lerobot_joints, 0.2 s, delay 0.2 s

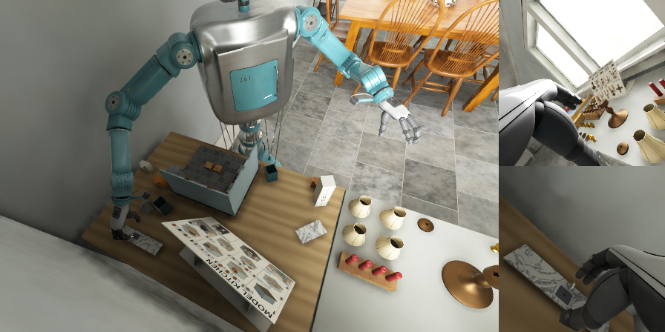R joints 7 66 -20 70 39 -38 54, 408 -653 69, 2 -1 -100, 72 -70 2, 54, tips 16 12 124, 24 81 125, 6 81 125. L joints 16 47 -7 119 16 -57 37, 546 359 302, 52 5 -85, -85 -8 -52, 96, tips 15 12 123, 21 -106 124, 4 -106 125. Torso joints 391. Base. Camera 869 -268 917, -55 15 -82, 35 94 -6
{"right_j1.pos": 6.6, "right_j2.pos": 66.1, "right_j3.pos": -20.3, "right_j4.pos": 69.9, "right_j5.pos": 39.4, "right_j6.pos": -37.8, "right_j7.pos": 53.6, "right_grip.pos": 56, "right_thumb_x.pos": 15.5, "right_thumb_y.pos": 11.9, "right_thumb_z.pos": 124.4, "right_index_x.pos": 24.2, "right_index_y.pos": 80.8, "right_index_z.pos": 125.3, "right_middle_x.pos": 6.4, "right_middle_y.pos": 81.4, "right_middle_z.pos": 125.1, "left_j1.pos": 15.7, "left_j2.pos": 46.7, "left_j3.pos": -7.2, "left_j4.pos": 119.1, "left_j5.pos": 15.7, "left_j6.pos": -57.2, "left_j7.pos": 37.0, "left_grip.pos": 100, "left_thumb_x.pos": 15.2, "left_thumb_y.pos": 12.0, "left_thumb_z.pos": 123.1, "left_index_x.pos": 21.2, "left_index_y.pos": -105.7, "left_index_z.pos": 124.2, "left_middle_x.pos": 4.1, "left_middle_y.pos": -106.2, "left_middle_z.pos": 125.3, "t1.pos": 390.8, "forward.pos": 0.0, "left.pos": 0.0, "turn_left.pos": 0.0}

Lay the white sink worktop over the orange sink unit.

{"right_j1.pos": 6.7, "right_j2.pos": 65.2, "right_j3.pos": -20.1, "right_j4.pos": 69.6, "right_j5.pos": 37.0, "right_j6.pos": -37.9, "right_j7.pos": 55.3, "right_grip.pos": 56, "right_thumb_x.pos": 15.5, "right_thumb_y.pos": 18.9, "right_thumb_z.pos": 124.4, "right_index_x.pos": 22.2, "right_index_y.pos": 87.8, "right_index_z.pos": 125.3, "right_middle_x.pos": 4.4, "right_middle_y.pos": 87.4, "right_middle_z.pos": 125.1, "left_j1.pos": 15.7, "left_j2.pos": 46.6, "left_j3.pos": -7.2, "left_j4.pos": 119.1, "left_j5.pos": 15.7, "left_j6.pos": -57.2, "left_j7.pos": 37.0, "left_grip.pos": 100, "left_thumb_x.pos": 15.1, "left_thumb_y.pos": 12.0, "left_thumb_z.pos": 123.1, "left_index_x.pos": 21.2, "left_index_y.pos": -105.6, "left_index_z.pos": 124.2, "left_middle_x.pos": 4.1, "left_middle_y.pos": -106.2, "left_middle_z.pos": 125.3, "t1.pos": 390.9, "forward.pos": 0.0, "left.pos": 0.1, "turn_left.pos": 0.0}
